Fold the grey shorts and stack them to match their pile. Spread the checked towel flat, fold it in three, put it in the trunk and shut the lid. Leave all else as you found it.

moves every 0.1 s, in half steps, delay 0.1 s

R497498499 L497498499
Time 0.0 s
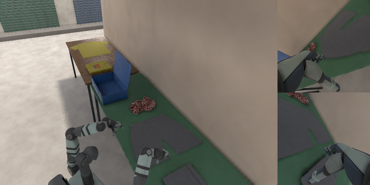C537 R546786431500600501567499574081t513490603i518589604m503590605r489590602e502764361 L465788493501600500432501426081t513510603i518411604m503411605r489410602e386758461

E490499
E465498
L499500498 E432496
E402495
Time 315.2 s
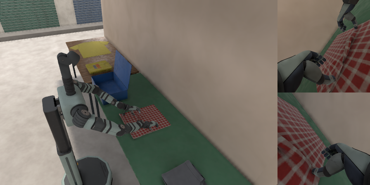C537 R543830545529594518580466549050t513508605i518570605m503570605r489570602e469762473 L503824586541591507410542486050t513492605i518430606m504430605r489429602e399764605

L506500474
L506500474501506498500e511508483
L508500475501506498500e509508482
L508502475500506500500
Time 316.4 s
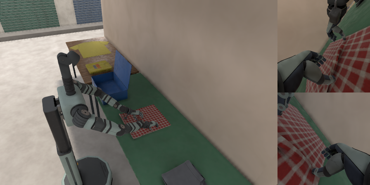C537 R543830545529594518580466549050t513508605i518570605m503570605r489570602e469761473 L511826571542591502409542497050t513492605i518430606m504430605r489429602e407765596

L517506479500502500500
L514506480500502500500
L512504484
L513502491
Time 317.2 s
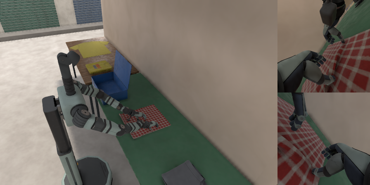C537 R543830545529594518580466549050t513508605i518570605m503570605r489570602e469761473 L518828568542591501409542498050t513492605i518430606m504430605r489429602e413765588

L520496519
L514496522
L508496524500498500500
L506498525
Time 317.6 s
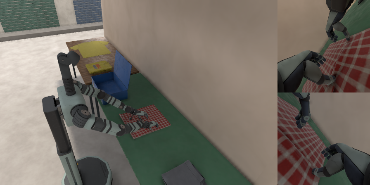C537 R543830545529594518580466549050t513508605i518570605m503570605r489570602e469761473 L523828572542591501409542497050t513492605i518430606m504430605r489429602e417763584

L503498526500496500500
L500498527499496502500
L497496525501496503500
L495496524501496503500
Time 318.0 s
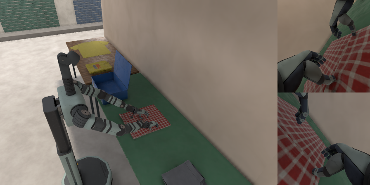C537 R543830545529594518580466549050t513508605i518570605m503570605r489570602e469761473 L524828577541591502409541495050t513492605i518430606m504430605r489429602e418762583

L490496524500494500500
L489496523500494500500e493506505
L489498523499496502500e493506505
L487498522499496502500e496502507
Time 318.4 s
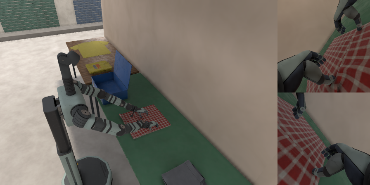C537 R543830545529594518580466549050t513508605i518570605m503570605r489570602e469762473 L522828583539592503409540492050t513492605i518430606m504430605r489429602e417762585

L486498524500494500500e495500511
L487498522500494500500
L485498522499496502500
L484496523501496503500
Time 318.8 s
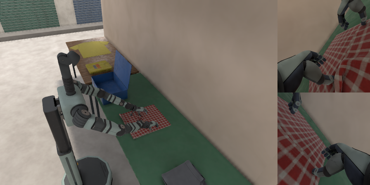C537 R543830545529594518580466549050t513508605i518570605m503570605r489570602e469762473 L520828588538592505409539488050t513492605i518430606m504430605r489429602e415762589

L484496523502496501500
L486498524500494500500
L486498524499494502500
L486498524499496502500
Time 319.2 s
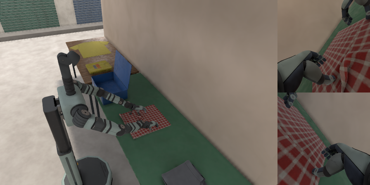C537 R543830545529594518580466549050t513508605i518570605m503570605r489570602e469762473 L518828593538592506409538485050t513492605i518430606m504430605r489429602e413762592

L487496522500496500500
L487498522500496500500
L489498523499496502500
L489498523499496502500
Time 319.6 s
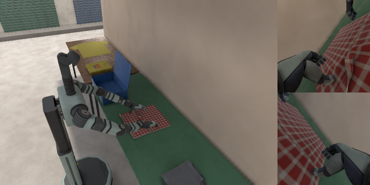C537 R543830545529594518580466549050t513508605i518570605m503570605r489570602e469762473 L516828599536593507409537482050t513492605i518430606m504430605r489429602e411761595

L489498523499496502500
L487498522501496503500
L489498523502496501500
L489498523500496500500
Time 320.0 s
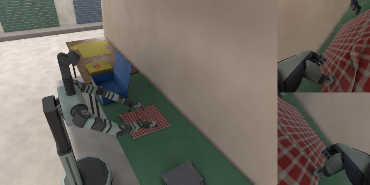C537 R543830545529594518580466549050t513508605i518570605m503570605r489570602e469762473 L514828604535593508409536479050t513492605i518430606m504430605r489429602e410760598

L487500522499496502500e496506500
L488498521499496502500
L488500521499496502500
L489498522500496500500
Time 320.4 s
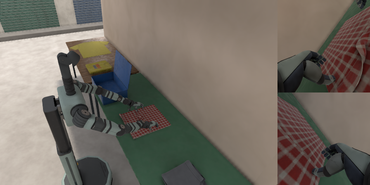C537 R543830545529594518580466549050t513508605i518570605m503570605r489570602e469762473 L512829609533594509409535476050t513492605i518430606m504430605r489429602e408761599

L490498520500496500500
L491498513500496500500
L493498510
hold
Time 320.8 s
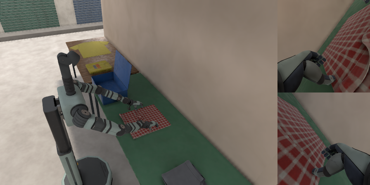C537 R543830545529594518580466549050t513508605i518570605m503570605r489570602e469762473 L511829612533594509410535474050t513492605i518430606m504430605r489429602e407761600

L496498500
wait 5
L496496498
hold
hold
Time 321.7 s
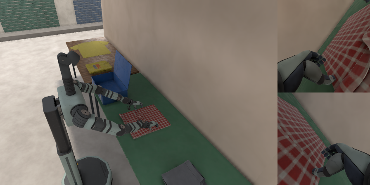C537 R543830545529594518580466549050t513508605i518570605m503570605r489570602e469762473 L510829613533594509410535474050t513492605i518430606m504430605r489429602e407761600

hold
L495494496
L493490492
L491488491
L490486488501502498500
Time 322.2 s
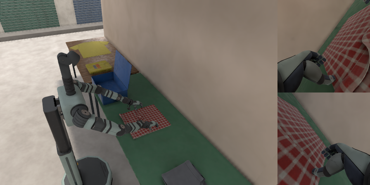C537 R543830545529594518580466549050t513508605i518570605m503570605r489570602e469762473 L510828612533594510410535474050t513492605i518430606m504430605r489429602e406760602

L490484484
L490484484502502496500
L491484482
L488486483502502496500
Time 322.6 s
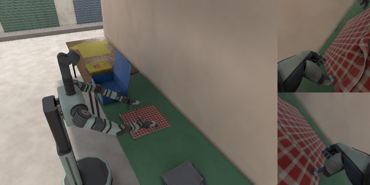C537 R543830545529594518580466549050t513508605i518570605m503570605r489570602e469762473 L509825609535593510410536475050t513492605i518430606m504430605r489429602e403760605

L490488480
L491492482499502497500
L492492480499502497500
L492496480502502496500
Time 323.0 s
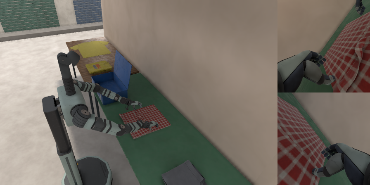C537 R543830545529594518580466549050t513508605i518570605m503570605r489570602e469762473 L507823605537592509411538477050t513492605i518430606m504430605r489429602e400760607

L491498478
L490500480501502498500
L491498478
L492498476499502497500
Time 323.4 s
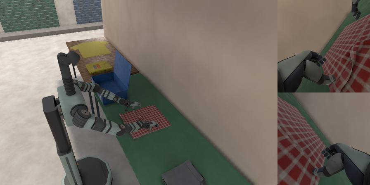C537 R543830545529594518580466549050t513508605i518570605m503570605r489570602e469762473 L505823601538592510411540478050t513492605i518430606m504430605r489429602e399761607

L492500476e496512494
L492502476501502498500e497512492
L492500476e499508493
L494500477501502498500
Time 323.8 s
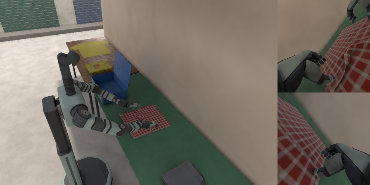C537 R543830545529594518580466549050t513508605i518570605m503570605r489570602e469762473 L504823596540591509411541479050t513492605i518430606m504430605r489429602e398762607

L495502478
L496502480501502498500
L498504481
L498506481
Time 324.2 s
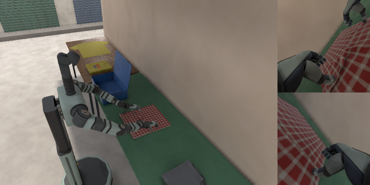C537 R543830545529594518580466549050t513508605i518570605m503570605r489570602e469761473 L503824593541591509411542480050t513492605i518430606m504430605r489429602e398763606

L501510485
L503516486
L503518486
L503514488
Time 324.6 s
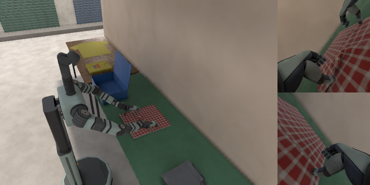C537 R543830545529594518580466549050t513508605i518570605m503570605r489570602e469762473 L504827589541591509411542481050t513492605i518430606m504430605r489429602e400765603

L505508494
L509504500
L515500505
L519498511
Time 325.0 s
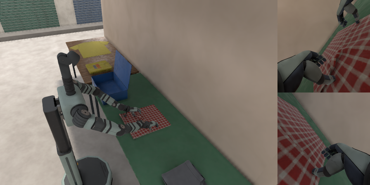C537 R543830545529594518580466549050t513508605i518570605m503570605r489570602e469762473 L506829588541591509411542481050t513492605i518430606m504430605r489429602e402766600

L517496515
L511496514
L505496518
L499496520
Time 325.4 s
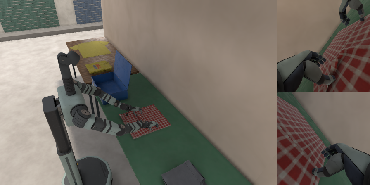C537 R543830545529594518580466549050t513508605i518570605m503570605r489570602e469762473 L510829591541591509411542481050t513492605i518430606m504430605r489429602e404764599

L494494522500498500500e495504502
L491494522e493504505
L491494522500498500500
L494492522
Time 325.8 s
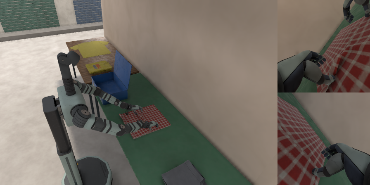C537 R543830545529594518580466549050t513508605i518570605m503570605r489570602e469762473 L509828596541591510411542480050t513492605i518430606m504430605r489429602e403764601

L494492522500498500500
L494492522
L497492519499498502500
L500492518499498502500
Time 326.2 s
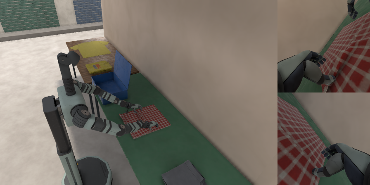C537 R543830545529594518580466549050t513508605i518570605m503570605r489570602e469762473 L508827601540591510412542479050t513492605i518430606m504430605r489429602e402763603

L506494516499498502500
L510498516500498504500
L513500515500496504500
L515498514498496504500
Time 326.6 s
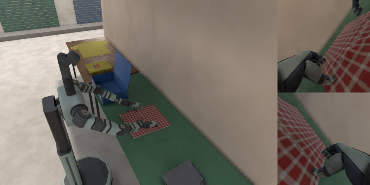C537 R543830545529594518580466549050t513508605i518570605m503570605r489570602e469762473 L510827604538592510411539477050t513492605i518430606m504430605r489429602e405762602

L514500513498498504500
L513502511500498504500
L509508509500498504500
L510508507498498504500
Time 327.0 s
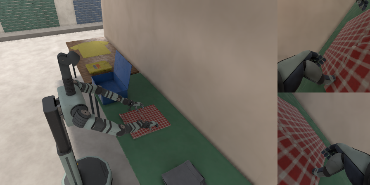C537 R543830545529594518580466549050t513508605i518570605m503570605r489570602e469762473 L513828607535593510410536475050t513492605i518430606m504430605r489429602e409761598

L506506505
L504504502499498502500
hold
hold
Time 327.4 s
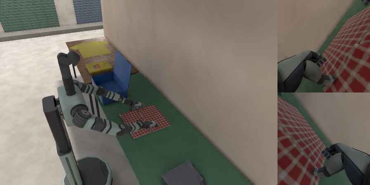C537 R543830545529594518580466549050t513508605i518570605m503570605r489570602e469762473 L515830608533594509410534474050t513492605i518430606m504430605r489429602e412761595

L496498498
hold
hold
R496488498499496502500 L496488498
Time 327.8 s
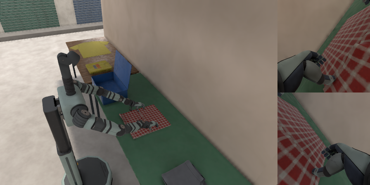C537 R543830545529594518580466549050t513508605i518570605m503570605r489570602e469762473 L515830608533594509410534473050t513492605i518430606m504430605r489429602e412760594

R494476499499494502500t500501500i500498500m500499500r500498500 L495476497501500503500r500501500
R493466501498490504500t500506499i500495500m500498500r500494500 L493466496500500504500i500501500m500501500
R488464501496488503500t500501499i500499500m500499500r500499500e511486483 L492464494498500504500t500499500
R487470500496492505500t500502500i500498500m500498500r500499500 L488470492497500505500t500496500i499502500r500504500
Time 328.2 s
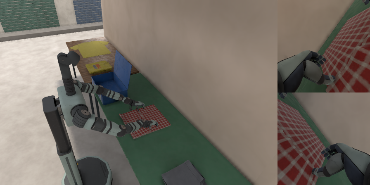C537 R543826545527595518579467552047t513509605i518568605m503569605r489568603e471759470 L514826608531595509409532474049t513492605i518430606m504430605r489430602e411759598

R480482499495494506500t500499500i500502500m501500500r500502500 L484482488498502508500t500499500i500501500m500501500r500501500e494494513
R476488499494496508500 L481488484497502510500t500497500i500502500m500501500e493498510
R471490499494498508500i500501500 L477492480497500510500t499500500i500500499
R468490498494500508500 L471490477497500510500m500501500
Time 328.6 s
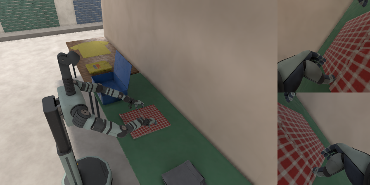C537 R539822545522596516577473558045t513510604i518568605m504569605r489568603e473757466 L512822605526596508407527474046t513490605i518431606m504431605r489431602e408757602

R462490497495500506500t500501500m499499500 L468490475497502510500i500501500r500501500
R456490494495498506500 L464492474497502510500i500501501
R453492492494498508500i500499500r500499500 L461494470497502510500
R451494492494500508500 L458494468497500510500t500499500m500501500
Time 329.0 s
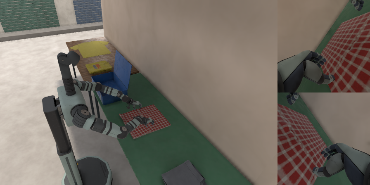C537 R530820545516598512578480559045t513511604i518569605m503568605r489569603e474756461 L505820600519598506405519474045t512489605i518432606m504432605r489432602e404755608

R449496491494500508500t500501500i500499500m500499500e496506485 L456494467497500510500i500501500e480506510
R447494490496498509500e494508484 L456496467497502510500m500501500
R447494490496498509500i500499500r500499500 L454496466498502508500m500501500r500501500
R447496490495498506500 L454496466498500508500
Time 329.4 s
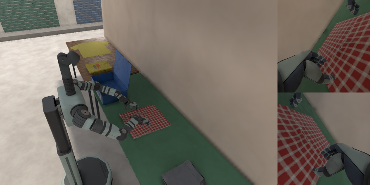C537 R521820543511599508579487560044t513511604i518568605m503567605r489568603e473757458 L497820594512599504404513474043t512489605i518433606m504432605r489432602e400756610

R446496487494500508500t500501500i500499500m500499500 L454496466497500510500t500499500i500501500m500501500
R449498486494500508500t500504500i500498500 L456496467496502509500
R451498487494498508500t500501500i500499500r500499500e495508493 L455498469497502510500t500499500m500501500r500501500e488510501
R453498486494498508500t500503500i500498500m500499500e494510495 L456498472497500510500t500499500
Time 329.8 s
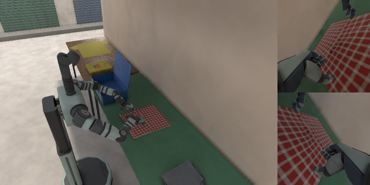C537 R510819541505600504579494561041t513512604i518567605m503566605r489567603e473757455 L487819587506600502403507475042t512488605i518434606m504433605r489433602e397757612

R454498484494500508500t499500500i499500500r500499500 L459498474497500510500t500499500i500501500m500501500r500502500
R455500483494500508500i500499500 L460500474497500510500t500496500i500503500m500501500
R456504481491500509500i500499500m500499500r500498500 L459504475497500512500t500499500i500502500m500502500
R457508479491500509500 L456508476497500512500t500497500i500503500
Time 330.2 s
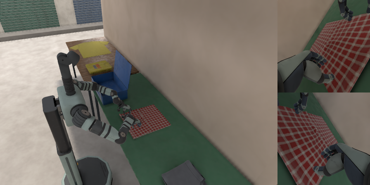C537 R499819537498600499579502562039t512514604i518565605m503566605r489566603e472759453 L477819580498600500403498475038t513486605i518435606m504434605r489434602e394759612

R456512481493500510500t500501500i500499500m500498500 L457512479497500512500t500499500i500501500r500501500
R460516481493500510500t501504500i500498500m500499500e491514500 L460516481496500513500e497514492
R466520483493500510500t500501500i500499500 L466520483497500512500
R475528488495500506500 L477530489498502508500
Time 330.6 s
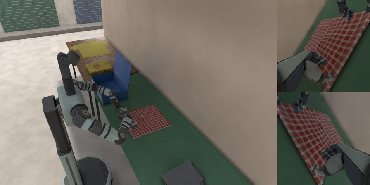C537 R490823532491599493578511561036t513516604i518564605m503564605r489565603e470761453 L468822576489599497404489475036t513485605i518437606m504436605r489435602e393761611

R484536492t500499500 L484538492500502504500
R484534492 L484534492
R483526489500500500500 L480524490
R478516489 L478514489
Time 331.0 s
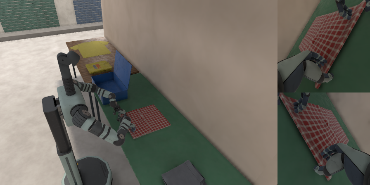C537 R486829531489599492578514561036t512515604i518563605m503564605r489565603e468763451 L465830574486599497404486476036t513485605i518437606m504436605r489435602e391763610

R478508489 L478510489
R486502493 L486504493
hold
hold
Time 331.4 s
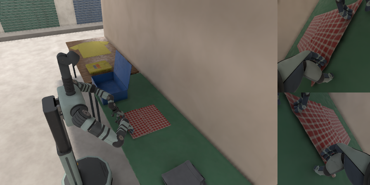C537 R483831529489599492578514561036t512515604i518563605m503564605r489565603e468763450 L461831573487599497404486476036t513485605i518437606m504436605r489435602e390764611

hold
hold
hold
L500498500
hold
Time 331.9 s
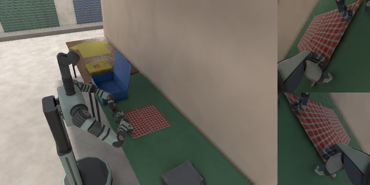C537 R483831529489599492578514561036t512515604i518563605m503564605r489565603e468763450 L461832573487599497404486476036t513485605i518437606m504436605r489435602e390764611

R498500499
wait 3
R498500499 L498500499
R500502500 L500502500
L500504500
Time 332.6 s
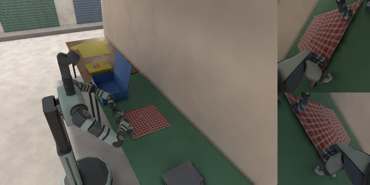C537 R483832529489599492578514561036t512515604i518563605m503564605r489565603e468764450 L462832573487599497404486476036t513485605i518437606m504436605r489435602e390764611

R500502500m500499500
R498502499
L498500499
Li500499500
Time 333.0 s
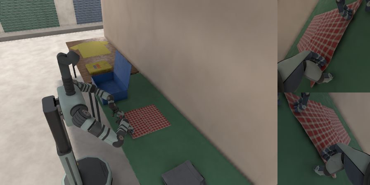C537 R484832529489599492578514561036t512515604i518563605m503563605r489565603e468764450 L462832573487599497404486476036t513485605i518437606m504436605r489435602e390764611

Rm500501500
Ri500501500 Li500499499
hold
Li500499500
L498500499
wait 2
R493500496e495506497 L492500498e495508497
R487500494e494508495 L487500496
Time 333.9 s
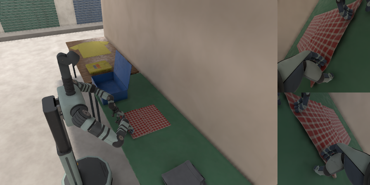C537 R483832529489599492578514561036t512515604i518564605m503564605r489565603e467764449 L462832573487599497404486476036t513485605i518436605m504436605r489435602e389764610

R480498490 L480500490
R477498489 L475500488
R473500487501500498500 L471500486501500498500m499501500
R471498486i500499500 L469502485
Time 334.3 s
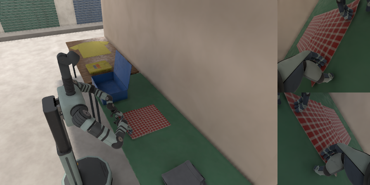C537 R479832527490599492578513561036t512515604i518564605m503564605r489565603e466765447 L457832571487599497404487476036t513485605i518436605m503436605r489435602e387765611

R469498485 L469500485i500501500
R469500485501500498500 L468500484
R469500485e489506481 L469502485501500498500m501500500
R469500485e489506481 L469500485
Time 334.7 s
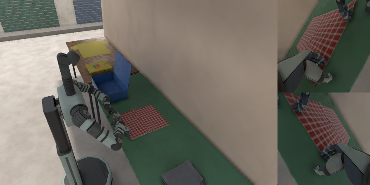C537 R473832524491599492578512561036t512515604i518563605m503564605r489565603e465765443 L451833568488599497404488476036t513485605i518436605m503437605r489435602e383765612

R469500485503500499500e491504482 L468500484e479508501
R471498486 L469500485i500501500
R471500486 L473500487
R475498488 L475500488499500497500
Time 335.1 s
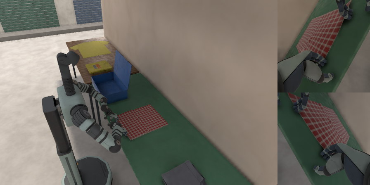C537 R467832521491599493578511561036t512515604i518563605m503564605r489565603e463766440 L445833565489599497404488476035t513485605i518437605m504437605r489435602e380766613

R480500490 L480500490
R486500493501500498500 L486498493
R491500496 L491498496
hold
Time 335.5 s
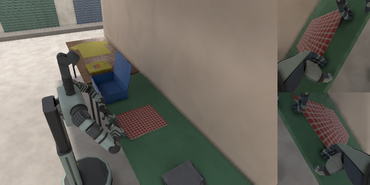C537 R464833519492599494578510561036t512515604i518563605m503564605r489565603e463766438 L442833563490599497404489476035t513485605i518437605m504437605r489435602e378766613

hold
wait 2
R507484499501500498500i500501500 L504486506502500496500t500501500i500499500m500499500
R518468500503500495500t500498500i500502500m500501500r500501500 L510470516503500495500r500499500
R530452502506500492500e508484488 L519452529503500490500t500502500i500498500m500498500
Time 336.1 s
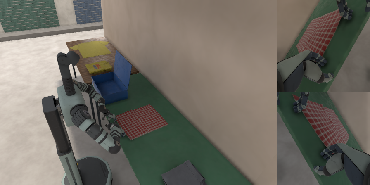C537 R465831519493600494578509561036t512515604i518564605m503564605r489565603e463764438 L443831564491600498403491476036t513485605i518436605m504436605r489435602e378765614

R543440503510500489500m500501500e511480487 L525440539502500487500i500499500e490476520
R551438505507500490500e513476491 L532438544503500488500i500499500e497478519
R557440506506500492500e518476500 L538440545503500488500i500499500e504476515
R561444507505500494500e519474503 L544444546503500490500e513472515
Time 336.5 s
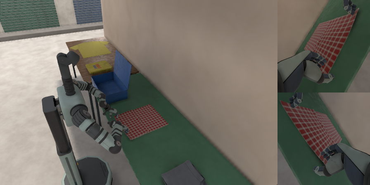C537 R475819521500600500579500562039t512513604i518565605m503565605r489565603e466760436 L449819573499600500403499476039t513486605i518435605m504435605r489435602e377760618

R564448509505500494500e521474508 L547448545501500494500e516474512
R569452514503500495500e520474510 L551452547503500495500e521474508
R569458514503500495500e519476511 L553458546503500495500e519476507
R556466512e513482509 L546466538501500494500e518482504
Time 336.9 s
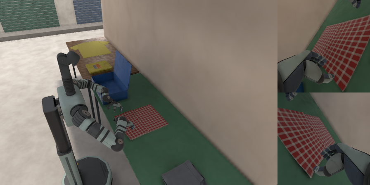C537 R489808523504600503578495562039t512513604i518565605m503565605r489565603e470754437 L460808583504600501403505476039t513487605i518434605m504435605r489435602e380754621

R541478507504500497500 L532478525
R521488503 L516488512
hold
hold
